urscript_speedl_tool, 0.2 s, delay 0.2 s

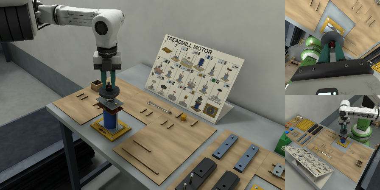R -110 475 793, 0 100 0, 100 0 4, 21. Base. Camera 686, 2 55 84, 100 -3 0

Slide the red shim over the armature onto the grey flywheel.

speedl(in_tool([0.000, 0.000, 0.000, 0.00, 0.00, 0.00]), a=5)
rq_move(157)
set_base([0.000, 0.000, 0.00])
